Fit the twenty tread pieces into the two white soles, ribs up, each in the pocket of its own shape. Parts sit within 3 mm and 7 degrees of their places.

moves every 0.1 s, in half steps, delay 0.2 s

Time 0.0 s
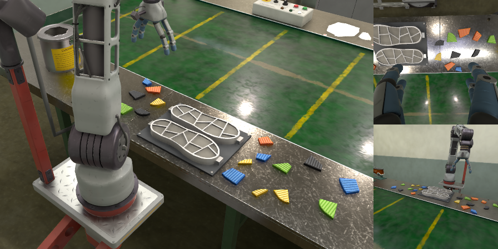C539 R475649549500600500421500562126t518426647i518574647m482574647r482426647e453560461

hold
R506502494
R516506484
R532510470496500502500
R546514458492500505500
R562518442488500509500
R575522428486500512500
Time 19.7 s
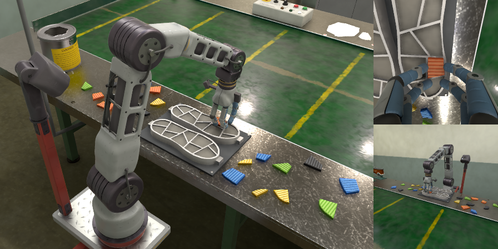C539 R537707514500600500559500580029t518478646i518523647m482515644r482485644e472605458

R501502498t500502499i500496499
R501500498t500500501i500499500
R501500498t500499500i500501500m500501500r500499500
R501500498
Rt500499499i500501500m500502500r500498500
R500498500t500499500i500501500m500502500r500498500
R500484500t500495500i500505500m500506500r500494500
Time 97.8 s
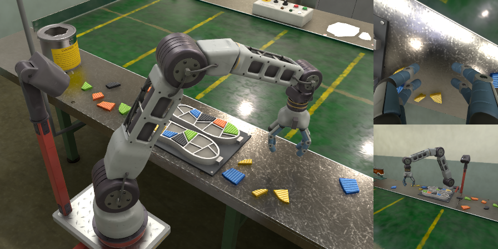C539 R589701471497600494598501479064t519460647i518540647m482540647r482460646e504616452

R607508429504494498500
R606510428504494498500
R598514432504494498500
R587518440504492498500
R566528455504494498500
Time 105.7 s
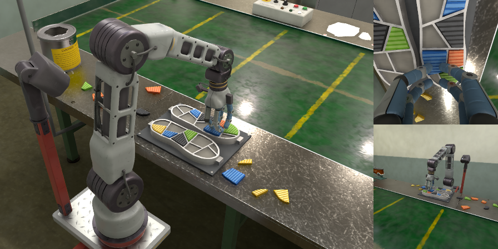C539 R532703504509599493564500577011t519487646i518514647m482513647r482486647e463602450

R500502500t500501500i500498500m500499500r500501500
R500502500t500504499i500493498m500493498r500507498
R500508500t500496502i500505502m500504502r500495502
R500516500i500504502m500504502r500496502
R500526500m500504502
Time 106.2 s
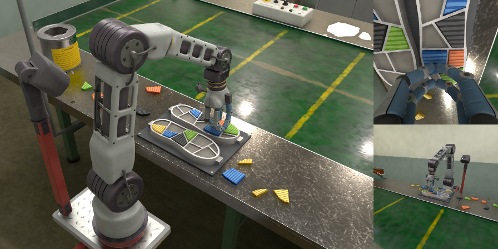C539 R532703504511599491564500577000t519492645i518507645m482507645r482493645e462602451

R500530500
R500528500i500503501
R500528500t500498502i500504502
Rt500499501i500499500m500496498r500504498
Rt500504499i500492497m500489495r500510495
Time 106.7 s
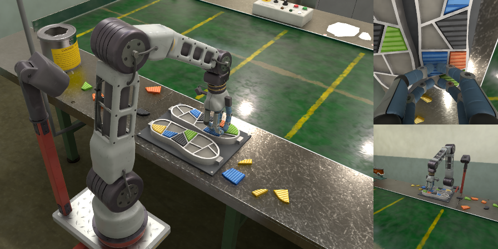C539 R532706504510599492564500577003t518490645i518509645m482511647r482490647e463602451

Rt500509497i500485494m500483492r500517492
R502522501t500510497i500484493m500483492r500517492
R506498497498500496500t500503499i500494497m500492495r500508495
R516478489499496497500t500492502i500510501m500507500r500493500
R534470467500486500500t500485503i500520503m500518502r500482502
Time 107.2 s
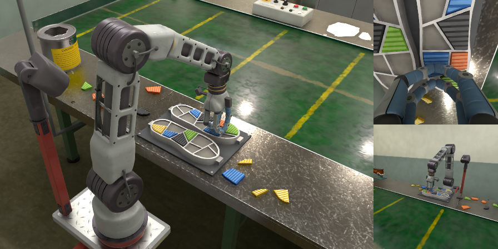C539 R532706503509599492563501577000t518492644i518503643m482506644r482495644e463603451

R551476444501474503500t500485503i500520504m500518503r500482503
R570490421500460507500
R582498409503448511500
R582508409503440511500i500502500
R572518417504440509500
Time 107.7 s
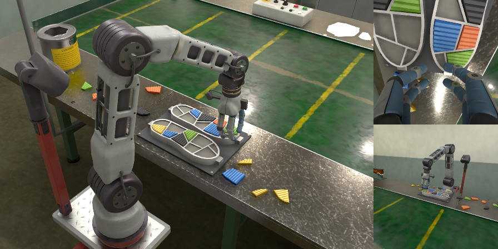C539 R543701491507600494545502589032t518476647i518524647m482523647r482477647e464602449

R554532439505448508500
R536544459503458506500
R518542481501472503500
R506532494502486501500
R500516500500494500500
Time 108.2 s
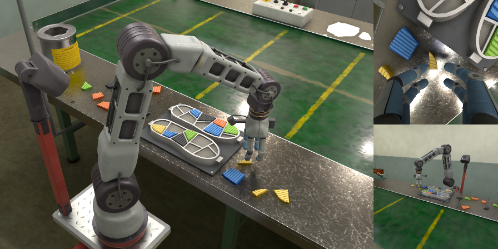C539 R558710474500600500501500600033t518475647i518525647m482524647r482476647e477605448

hold
R500502500
hold
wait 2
R498512499t500504500i500496500m500496500r500504500
R498522499t500508500i500493500m500493500r500507500
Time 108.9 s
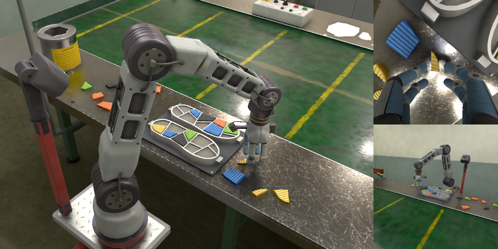C539 R558712474500600500498500600033t518475647i518525647m482524647r482476647e478605449

R498524499500498500500t500510500i500490500m500490500r500510500
R500514500t500506500i500495500m500495500r500505500
R500508500t500506500i500495500m500494500r500505500
Rt500502499i500498499m500498499r500502499
Rt500505497i500492497m500493497r500507497
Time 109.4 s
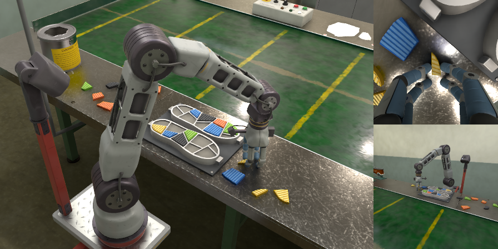C539 R558715474500600500497500600016t518485647i518517647m482516647r482484647e480606449

Ri500491497m500494497r500507497
Rt500505498m500495498
R498500499500502500500i500493498
R498494499500504500500m500499500
R500486500500516500500t500504499i500495499m500501501r500499501
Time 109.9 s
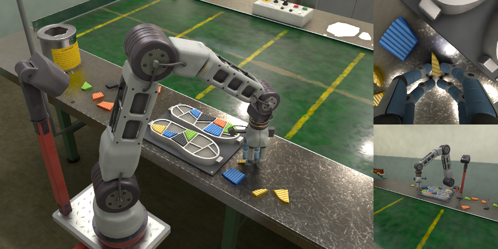C539 R558716474500600500498500600013t518486646i518515646m482508644r482492644e480606449

R500478500500536500500t500503499m500502501r500498501
R500472500500560500500
R499466502500582500500
R495464509500598500500
R488462516500604500500
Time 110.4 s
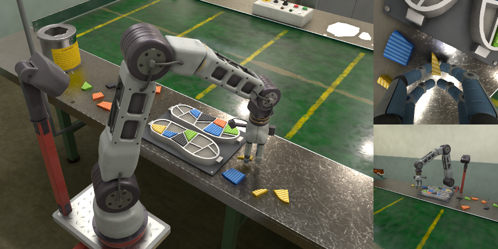C539 R557711474500600500528500596014t518486646i518516647m482510645r482491645e478605449

R479462524500606500500
R469468533500606500500
R461480542500606500500t500504499i500494498
R458486547500608500500m500499500r500501500
R458492547500608500500
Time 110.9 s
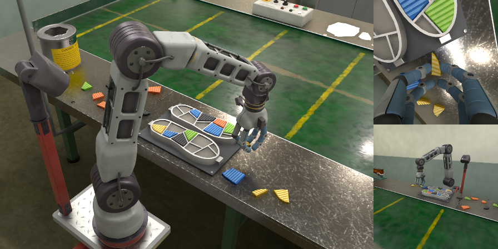C539 R552702480500600500593500537014t518486646i518515647m482510645r482490645e472604448

R459496546500606500500
R460500544502606501500
R462500540502606501500
R467502536500608500500
R472504532500608500500
